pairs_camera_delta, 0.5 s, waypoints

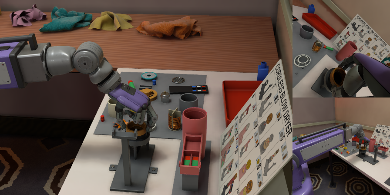R -25 75 1303, 4 88 48, 99 5 -16, 53, tips 16 11 122, 25 79 123, 7 80 123, -8 29 64, -18 31 56. Base. Camera 795, -4 -87 -49

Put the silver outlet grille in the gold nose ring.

position x=+0 y=-3 z=-2 rotation rx=+0.2 ry=+0.2 rz=+0.2 grip=+19 thumb thumb_x=+0 thumb_y=-7 thumb_z=+0 index index_x=-1 index_y=+11 index_z=+0 middle middle_x=-1 middle_y=+11 middle_z=+0 ring ring_x=-1 ring_y=+2 ring_z=+10 little little_x=+0 little_y=+1 little_z=+9 | base forward=+0 left=+0 turn_left=+0.1
